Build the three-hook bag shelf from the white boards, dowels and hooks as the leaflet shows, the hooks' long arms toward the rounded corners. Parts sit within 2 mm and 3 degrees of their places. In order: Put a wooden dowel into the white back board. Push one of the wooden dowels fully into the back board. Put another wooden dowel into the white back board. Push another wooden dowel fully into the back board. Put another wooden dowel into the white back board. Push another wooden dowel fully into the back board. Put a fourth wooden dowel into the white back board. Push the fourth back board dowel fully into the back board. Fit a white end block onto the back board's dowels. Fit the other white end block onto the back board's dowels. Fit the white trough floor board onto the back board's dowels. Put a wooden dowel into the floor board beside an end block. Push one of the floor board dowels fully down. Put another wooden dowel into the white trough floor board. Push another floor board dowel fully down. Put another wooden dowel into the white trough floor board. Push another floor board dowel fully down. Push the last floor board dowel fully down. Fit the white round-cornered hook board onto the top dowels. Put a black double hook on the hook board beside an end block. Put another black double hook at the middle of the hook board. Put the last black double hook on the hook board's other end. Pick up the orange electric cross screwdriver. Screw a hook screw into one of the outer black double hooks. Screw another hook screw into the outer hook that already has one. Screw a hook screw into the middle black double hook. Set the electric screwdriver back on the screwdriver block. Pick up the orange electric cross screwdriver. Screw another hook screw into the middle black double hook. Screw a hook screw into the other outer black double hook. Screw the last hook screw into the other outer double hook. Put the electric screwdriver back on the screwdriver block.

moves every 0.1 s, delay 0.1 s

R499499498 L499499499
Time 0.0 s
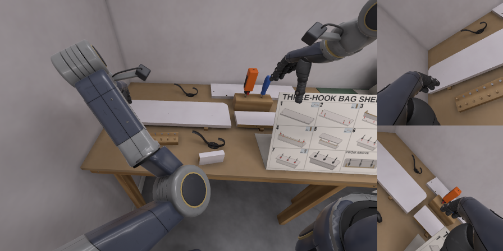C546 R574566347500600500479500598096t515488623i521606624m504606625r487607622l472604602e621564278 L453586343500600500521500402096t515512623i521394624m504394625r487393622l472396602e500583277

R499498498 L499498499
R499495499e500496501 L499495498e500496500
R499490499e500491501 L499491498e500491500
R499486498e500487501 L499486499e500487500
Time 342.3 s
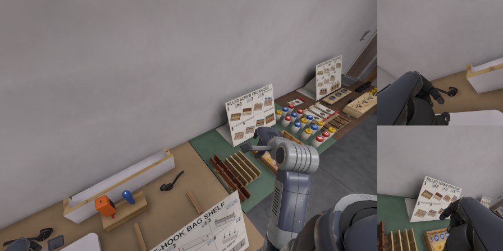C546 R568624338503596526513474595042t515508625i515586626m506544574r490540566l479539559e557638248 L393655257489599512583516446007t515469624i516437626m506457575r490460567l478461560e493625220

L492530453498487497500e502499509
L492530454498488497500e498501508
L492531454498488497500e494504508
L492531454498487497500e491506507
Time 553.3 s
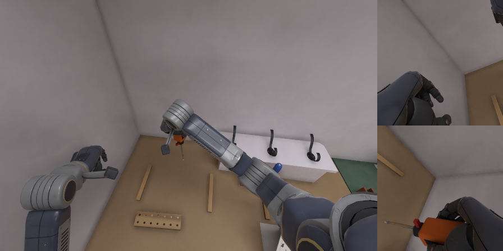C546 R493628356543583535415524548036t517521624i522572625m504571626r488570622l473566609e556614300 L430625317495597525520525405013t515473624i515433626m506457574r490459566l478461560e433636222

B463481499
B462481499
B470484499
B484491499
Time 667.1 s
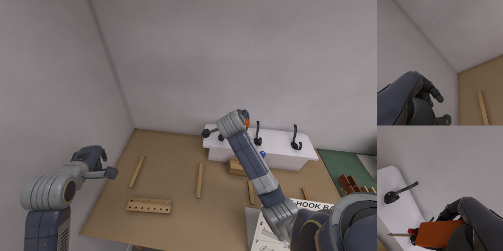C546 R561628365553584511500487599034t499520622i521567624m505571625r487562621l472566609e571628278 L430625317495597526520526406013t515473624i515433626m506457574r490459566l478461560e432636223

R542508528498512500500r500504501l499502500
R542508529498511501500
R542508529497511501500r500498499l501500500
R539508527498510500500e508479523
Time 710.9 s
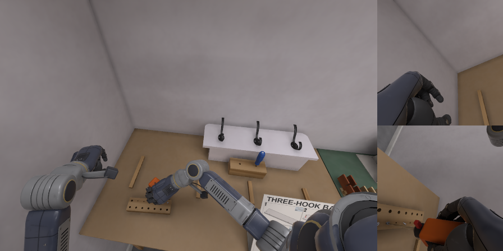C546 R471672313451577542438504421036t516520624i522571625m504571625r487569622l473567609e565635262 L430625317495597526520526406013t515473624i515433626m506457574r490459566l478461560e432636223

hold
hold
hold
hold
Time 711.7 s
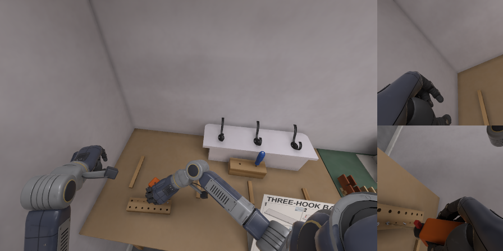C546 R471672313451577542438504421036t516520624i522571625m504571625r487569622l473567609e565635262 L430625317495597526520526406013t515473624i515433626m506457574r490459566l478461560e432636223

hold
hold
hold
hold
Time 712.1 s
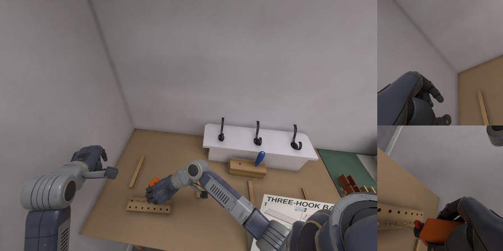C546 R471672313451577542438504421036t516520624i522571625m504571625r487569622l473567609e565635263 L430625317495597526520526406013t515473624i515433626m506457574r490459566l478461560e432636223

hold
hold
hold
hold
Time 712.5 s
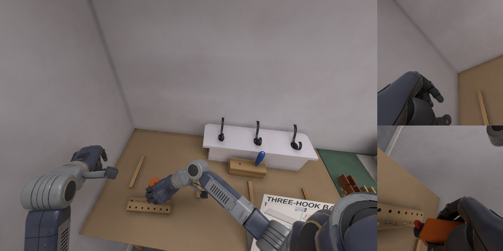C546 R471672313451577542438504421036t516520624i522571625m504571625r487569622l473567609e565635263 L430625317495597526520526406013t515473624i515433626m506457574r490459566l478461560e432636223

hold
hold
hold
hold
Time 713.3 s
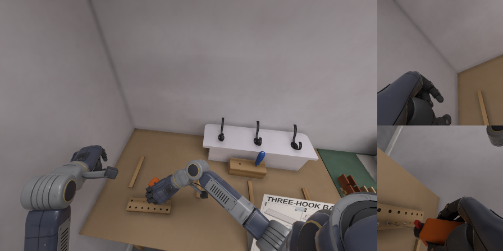C546 R471672313451577542438504421036t516520624i522571625m504571625r487569622l473567609e565635263 L430625317495597526520526406013t515473624i515433626m506457574r490459566l478461560e432636223

R501501499
hold
R501500499
R501500499
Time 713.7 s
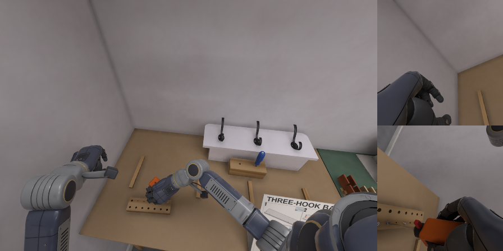C546 R471672313451577542438504421036t516520624i522571625m504571625r487569622l473567609e565635262 L430625317495597526520526406013t515473624i515433626m506457574r490459566l478461560e432636223

R501499499
hold
hold
hold
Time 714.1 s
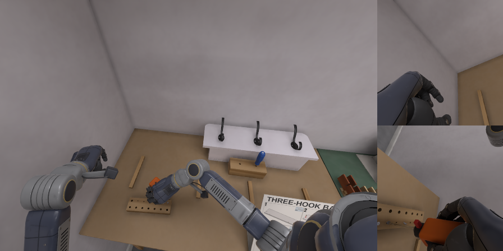C546 R471671313451577542438504421036t516520624i522571625m504571625r488569622l473567609e565635262 L430625317495597526520526406013t515473624i515433626m506457574r490459566l478461560e432636223

R500499499
R500500500
R500500500
R500500500t502539485i498480494m501490497r501494498l500501500
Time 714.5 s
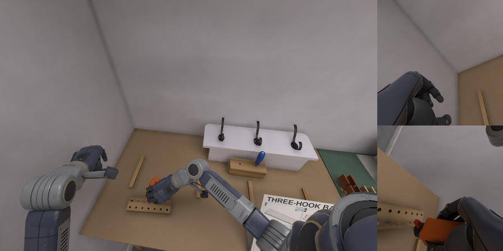C546 R471671313451577542438504421036t516520624i522571625m504571625r488568622l473567609e565635263 L430625317495597526520526406013t515473624i515433626m506457574r490459566l478461560e433636223

hold
hold
hold
R500499499
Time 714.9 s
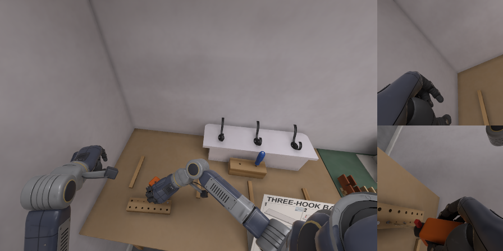C546 R471671314451577542438504421036t516521624i520571625m504571625r488569622l473568609e565635263 L430625317495597526520526406013t515473624i515433626m506457574r490459566l478461560e433636223

Rl500499500
hold
hold
hold
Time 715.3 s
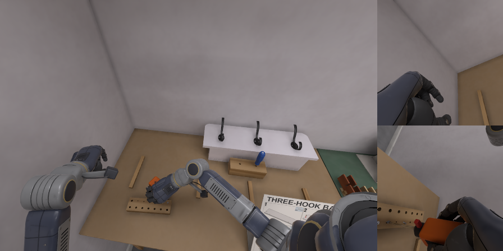C546 R471671313451577542438504421036t516521624i520571625m504571625r488569622l473567609e565635263 L430625317495597526520526406013t515473624i515433626m506457574r490459566l478461560e433636223

R501498499
R501497498
R501495498
R501493498
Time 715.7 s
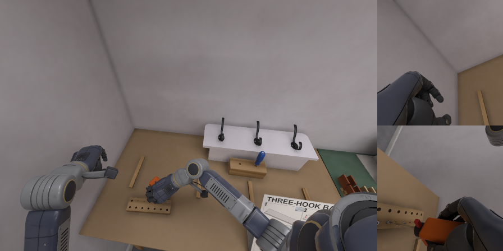C546 R471671313451577542438504421036t517521624i520571625m504571625r488568621l473567609e565635263 L430625317495597526520526406013t515473624i515433626m506457574r490459566l478461560e433636223

R501492499t501538486l500501500
R502492499
R501494499
hold
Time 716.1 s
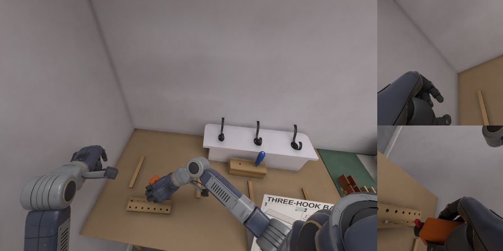C546 R472668313451577542438503421036t517521624i520572625m504571625r488568621l473567609e565635263 L430625317495597526520526406013t515473624i515433626m506457574r490459566l478461560e433636223

hold
hold
R498499492504499499500t500538486l500499500
R495499485508499497500
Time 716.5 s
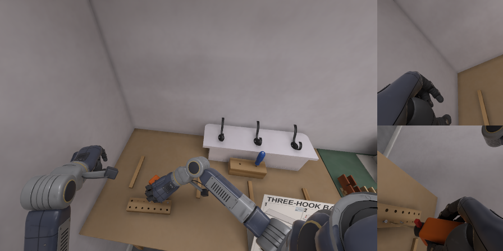C546 R471668313451577542438504421036t517521624i520571625m504571625r488568621l473568609e566635263 L430625317495597526520526406013t515473624i515433626m506457574r490459566l478461560e433636223

R493499481511499495500
R493500481512498495500
R495502485510498496500
R498503491508499496500e497502490
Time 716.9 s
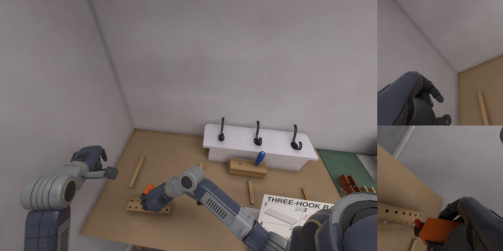C546 R468668306455572553441521422036t517521624i520572625m504571625r488568621l473567609e563637256 L430625317495597526520526406013t515473624i515433626m506457574r490459566l478461560e433636223

R500502496
Rt499538486l500501500
hold
hold
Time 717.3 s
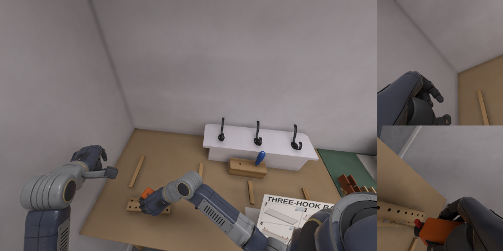C546 R468669305457570556442526423036t516521624i520571625m504571625r488569621l473567609e562637252 L430625317495597525520526406013t515473624i515433626m506457574r490459566l478461560e432636223

hold
hold
hold
R501499498
hold
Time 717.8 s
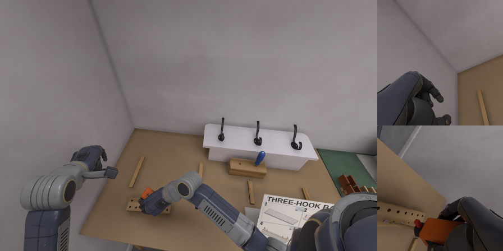C546 R468669305457570556442526423036t516521624i520571625m504571625r488569621l473568609e562637253 L430625317495597526520526406013t515473624i515433626m506457574r490459566l478461560e432636223

hold
hold
R501502499
R501505500
R502505501
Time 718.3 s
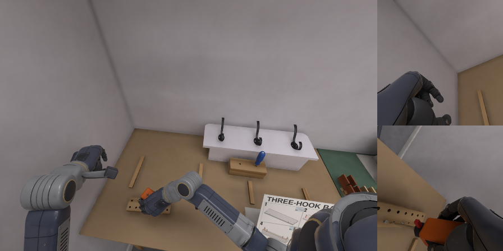C546 R468670305457570556442526423036t516521624i520571625m504571625r488569621l473568609e562637252 L430625317495597526520526406013t515473624i515433626m506457574r490459566l478461560e432636223

R502503501
R501501500
Rt498538486i500480495m500489497l500499500
hold
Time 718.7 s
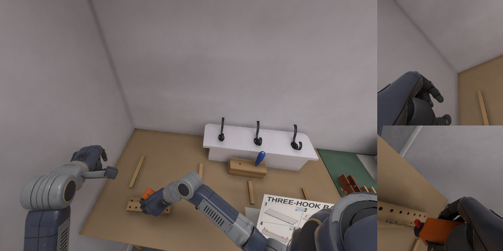C546 R468672306457571556442526423036t516521624i520571625m504571625r488569621l473568609e562637252 L430625317495597526520526406013t515473624i515433626m506457574r490459566l478461560e432636223

hold
R501500498
R501502499
R501502499
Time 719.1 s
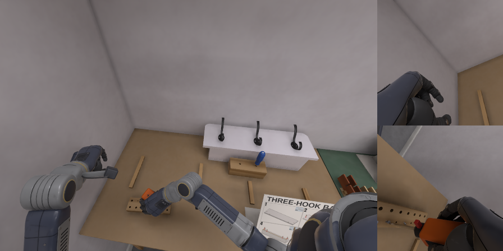C546 R468672306457570556442526423036t515521624i521572626m504572625r488569622l472567609e562637252 L430625317495597526520526406013t515473624i515433626m506457574r490459566l478461560e432636223

R502502499
R501502499
R501502500
hold
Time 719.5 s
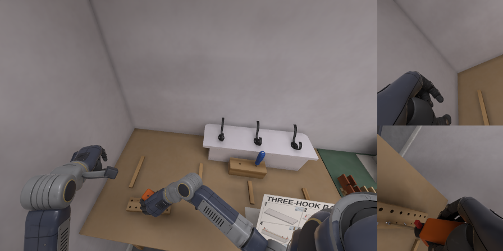C546 R468673306456570556442526423036t514521624i520571626m504572625r488569622l472567609e561637252 L430625317495597526520526406013t515473624i515433626m506457574r490459566l478461560e432636223

R502502500500500500500
hold
hold
hold
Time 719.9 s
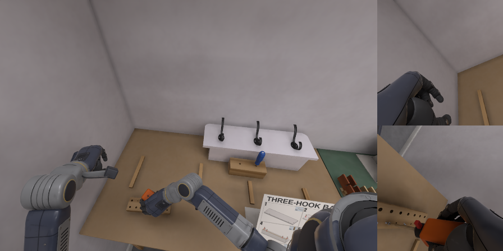C546 R468673306456570556442526423036t514521624i520571626m504572625r488569622l472567609e561637251 L430625317495597526520526406013t515473624i515433626m506457574r490459566l478461560e432636224

Rt501538486i500480494r501494499l500501500
hold
hold
Rt502538486l500499500
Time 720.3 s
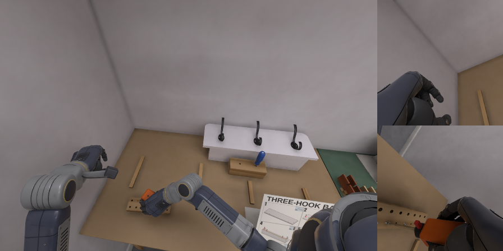C546 R468673306456570556442526423036t514521624i521571625m504572625r488569622l472568609e561637251 L430625317495597526520526406013t515473624i515433626m506457574r490459566l478461560e432636224

hold
hold
hold
hold
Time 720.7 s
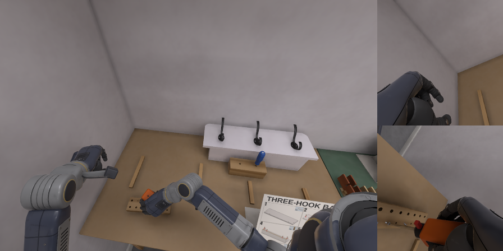C546 R468673306456570556442526423036t514521624i521571625m504572625r488569622l472567609e561637251 L430625317495597526520526406013t515473624i515433626m506457574r490459566l478461560e432636224

hold
hold
hold
hold
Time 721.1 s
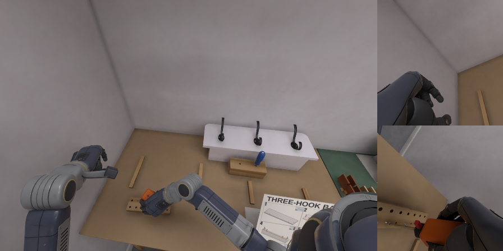C546 R468673306456570556442526423036t514521624i521571625m504572625r488569622l472567609e561637251 L430625317495597526520526406013t515473624i515433626m506457574r490459566l478461560e432636224

hold
hold
hold
hold
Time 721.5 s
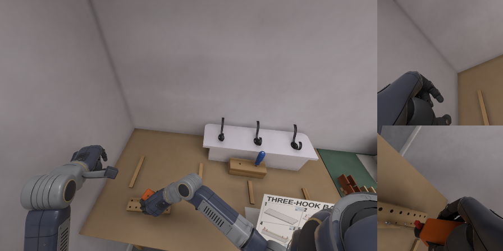C546 R468673306456570556442526423036t514521624i521571625m504572625r488569622l472567609e561637251 L430625317495597526520526406013t515473624i515433626m506457574r490459566l478461560e432636224

hold
hold
hold
Rt503538486
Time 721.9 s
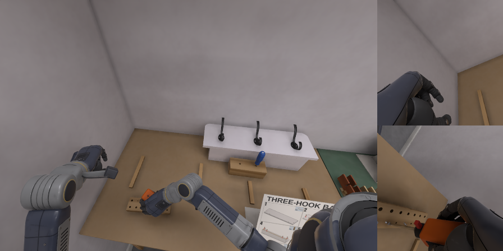C546 R468673306456570556442526423036t514521624i521571625m504572625r488569622l472567609e561637251 L430625317495597526520526406013t515473624i515433626m506457574r490459566l478461560e432636224

hold
hold
hold
hold
